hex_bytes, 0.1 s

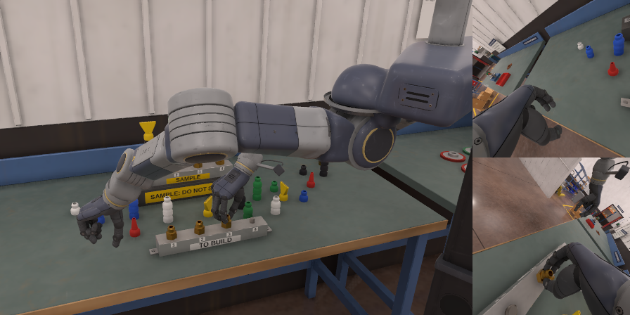R -15 631 1028, -12 99 1, -72 -8 -69, 13, tips 14 30 124, 25 57 125, 6 59 125, -10 43 56, -22 42 50. L -288 563 810, 0 100 0, 93 0 -38, 38, tips 15 -20 124, 23 -74 125, 6 -73 125, -10 -40 66, -21 -39 60. Base. Camera 1555, 1 40 92, 100 -2 0

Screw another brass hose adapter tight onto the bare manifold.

80280580182A7D69D8FFF800800800800800800800800800800800800800800800800800800800800800987800800800800800800800800800800800800800800800800800800
